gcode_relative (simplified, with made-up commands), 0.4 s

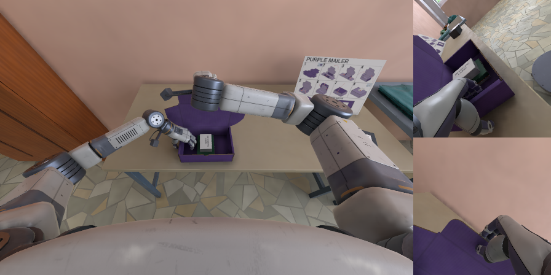R 572 23 1067, 43 0 -90, 90 7 42, 0, tips 15 38 124, 21 52 125, 4 51 125, -13 51 123, -28 54 110. L 494 117 798, 1 3 -100, 0 100 3, 59, tips 15 -10 125, 21 -83 125, 4 -84 125, -12 -84 122, -27 -86 109. Base. Head 0 54. Camera 120 0 1403, 58 0 -81, 0 -100 0

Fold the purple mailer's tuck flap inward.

T1 G91 G1 X-12.9 Y0.0 Z-5.7 A0.2 B-15.0 C-0.1 S0.5
T1 M100 (thumb) 0.1 3.2 -2.2
T1 M100 (index) 0.0 -2.8 -1.0
T1 M100 (middle) 0.5 -0.9 -0.7
T1 M100 (ring) 0.7 -3.8 -1.3
T1 M100 (little) 0.0 -1.3 0.2
T2 G91 G1 X0.0 Y0.0 Z0.0 A0.0 B0.0 C0.0 S60.7
T2 M100 (index) -0.7 -1.7 0.5
